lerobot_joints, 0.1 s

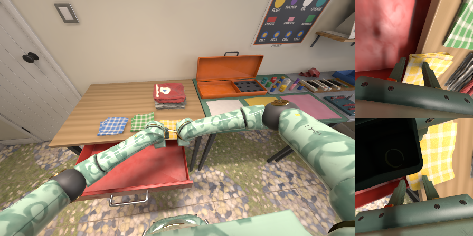R joints 80 24 -108 98 59 -72 23, 513 -70 789, 45 9 -89, 89 -1 45, 39. L joints 48 14 -66 92 49 -95 2, 517 20 791, 45 -10 -89, 89 0 46, 40. Torso joints 312. Base. Head -8 48. Camera 154 -11 1347, 66 -9 -74, -14 -99 0
{"right_j1.pos": 80.0, "right_j2.pos": 24.1, "right_j3.pos": -107.9, "right_j4.pos": 97.8, "right_j5.pos": 59.5, "right_j6.pos": -72.1, "right_j7.pos": 22.6, "right_grip.pos": 36, "left_j1.pos": 48.4, "left_j2.pos": 14.2, "left_j3.pos": -66.1, "left_j4.pos": 92.0, "left_j5.pos": 49.1, "left_j6.pos": -95.3, "left_j7.pos": 2.2, "left_grip.pos": 36, "t1.pos": 312.4, "forward.pos": 0.0, "left.pos": 0.0, "turn_left.pos": 0.0, "pan.pos": -7.9, "tilt.pos": 47.9}

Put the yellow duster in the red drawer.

{"right_j1.pos": 77.0, "right_j2.pos": 24.7, "right_j3.pos": -108.5, "right_j4.pos": 100.5, "right_j5.pos": 47.5, "right_j6.pos": -75.1, "right_j7.pos": 30.1, "right_grip.pos": 36, "left_j1.pos": 46.0, "left_j2.pos": 15.7, "left_j3.pos": -69.0, "left_j4.pos": 94.7, "left_j5.pos": 37.6, "left_j6.pos": -90.5, "left_j7.pos": 4.5, "left_grip.pos": 36, "t1.pos": 312.4, "forward.pos": 0.0, "left.pos": 0.0, "turn_left.pos": 0.0, "pan.pos": -8.0, "tilt.pos": 48.0}
